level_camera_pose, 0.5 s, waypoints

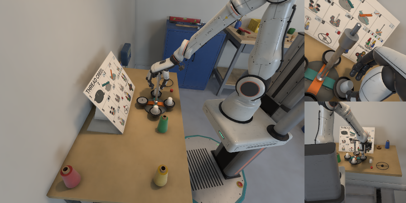R 74 565 787, -1 100 1, -99 -1 17, 38, tips 21 37 177, 34 96 178, 9 96 178, -14 57 90, -31 56 81. Base. Camera 666, 5 66 75, 100 -8 0
R519641447499600501401499517038t500500500i500500500m500500500r500500500l500500500 B500500500

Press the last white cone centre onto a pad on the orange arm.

R523647468500600500400500497038m500501500r500500504l501499504
